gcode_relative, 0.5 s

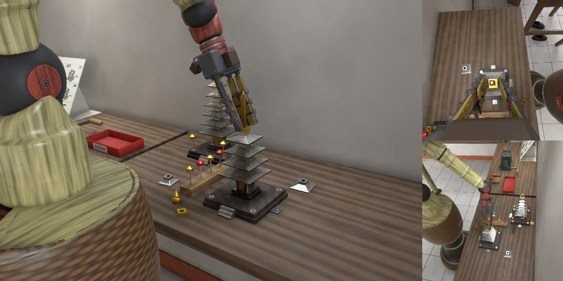R 495 -96 222, 1 -41 -91, -100 1 -1, 32. Base. Camera -257 -604 514, 73 59 -35, 61 -79 -5

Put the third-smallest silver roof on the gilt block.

G91 G1 X1.6 Y36.2 Z16.6
